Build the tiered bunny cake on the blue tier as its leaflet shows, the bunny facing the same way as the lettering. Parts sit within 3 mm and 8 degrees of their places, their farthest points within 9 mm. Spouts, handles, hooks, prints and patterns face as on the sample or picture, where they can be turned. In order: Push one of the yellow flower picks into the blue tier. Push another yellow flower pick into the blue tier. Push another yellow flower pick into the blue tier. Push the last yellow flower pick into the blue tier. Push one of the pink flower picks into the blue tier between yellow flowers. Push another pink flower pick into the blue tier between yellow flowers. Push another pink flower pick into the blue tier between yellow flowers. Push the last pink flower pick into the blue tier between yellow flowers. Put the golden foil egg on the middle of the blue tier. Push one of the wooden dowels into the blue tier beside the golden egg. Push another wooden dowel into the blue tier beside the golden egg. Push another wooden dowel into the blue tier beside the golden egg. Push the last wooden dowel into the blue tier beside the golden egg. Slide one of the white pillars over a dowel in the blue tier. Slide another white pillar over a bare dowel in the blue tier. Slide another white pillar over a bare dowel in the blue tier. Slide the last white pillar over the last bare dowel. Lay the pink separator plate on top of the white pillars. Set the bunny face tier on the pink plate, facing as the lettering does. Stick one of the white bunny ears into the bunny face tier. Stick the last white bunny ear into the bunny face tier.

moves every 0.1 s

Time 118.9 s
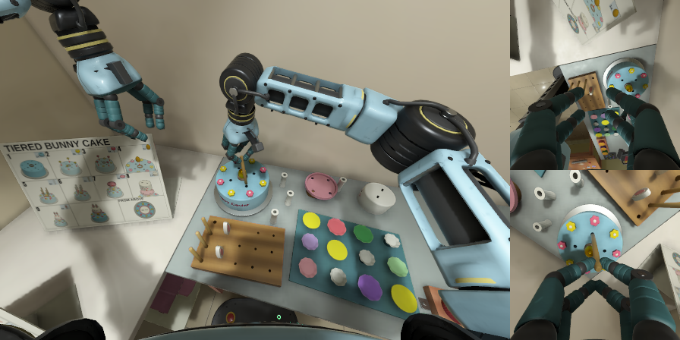C549 R489585340491599514414500449003t519494630i519513631m481505630r481496630e564542303 L440554327516598492545500589028t519523631i519478631m481478631r481523631e394513266

hold
hold
hold
R504501500499500503500
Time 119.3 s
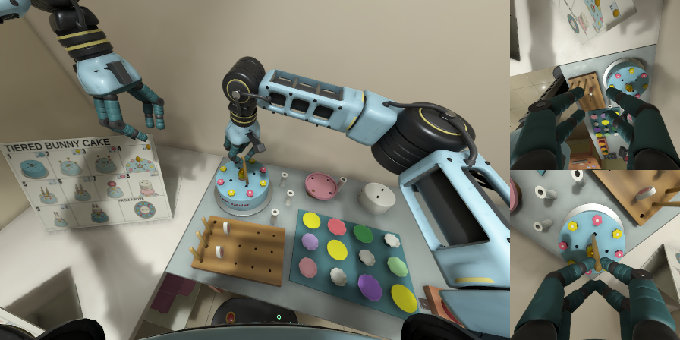C549 R490587342491598515414500449003t519494630i519513631m481505630r481496630e564543303 L440554327516598492545500589028t519523631i519478631m481478631r481523631e394513266

R506503500498500506500
R506503500498500507500
R504502500
R502504499
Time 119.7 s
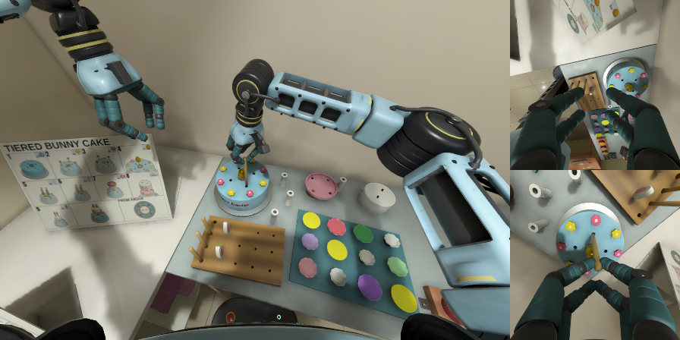C549 R491588342485598513414494449003t519494630i519513631m481505630r481496630e567545302 L440553327516598492545500589028t519523631i519478631m481478631r481523631e394513266

R501507499
R501510499
R501510499
R501507499i500462473
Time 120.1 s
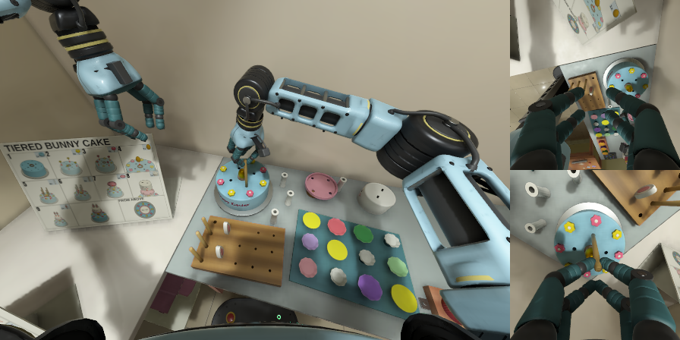C549 R491590342485598513414493449003t519494630i519513631m481505630r481496630e568546303 L440554327516598492545500589028t519523631i519478631m481478631r481523631e394513266

hold
R501503499
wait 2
R501502499500501500500t500512494i500478489m500482489r500519489
Rt500500501i500500501m500501500r500501500
